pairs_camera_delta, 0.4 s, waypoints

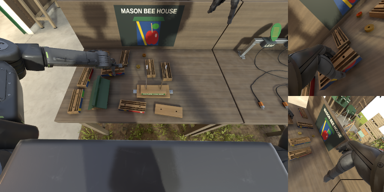R 307 -327 428, 0 47 88, -49 -77 42, 81, tips 13 -10 103, 18 89 104, 3 90 105, -11 90 102, -24 88 86. L -191 -167 688, -1 47 88, 7 88 -47, 52, tips 14 -7 105, 17 -72 105, 3 -72 105, -10 -72 102, -23 -68 92. Base. Camera 564, 0 -47 -88

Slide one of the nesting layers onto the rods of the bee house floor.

R: position x=+0 y=+0 z=-1 | L: position x=+56 y=-13 z=-100 rotation rx=+0.1 ry=+0.7 rz=+1.1 grip=-15 thumb thumb_x=+1 thumb_y=-31 thumb_z=-6 index index_x=-1 index_y=+18 index_z=-2 middle middle_x=+0 middle_y=+9 middle_z=-1 ring ring_x=+1 ring_y=+4 ring_z=+0 little little_x=+0 little_y=+1 little_z=+0 | base forward=+0 left=+0 turn_left=+0.0
